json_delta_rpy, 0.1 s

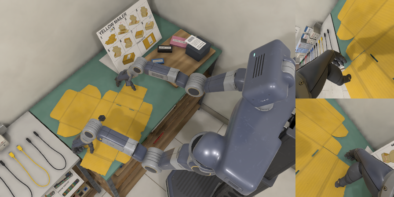R 684 -21 819, -12 -4 -99, 95 29 -13, 91, tips 15 -6 125, 21 100 125, 4 99 125, -12 100 122, -28 100 105. L 580 395 823, -30 17 -94, -93 -28 24, 42, tips 15 -19 124, 21 -75 125, 4 -77 125, -12 -78 122, -28 -80 110. Base. Camera 55 555 2039, 33 -41 -85, -78 -63 0

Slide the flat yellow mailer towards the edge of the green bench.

{"right": {"position": {"x": 0.3, "y": 0.1, "z": -6.7}}, "left": {"position": {"x": 0.2, "y": 0.1, "z": -6.0}, "grip": 0.48}}
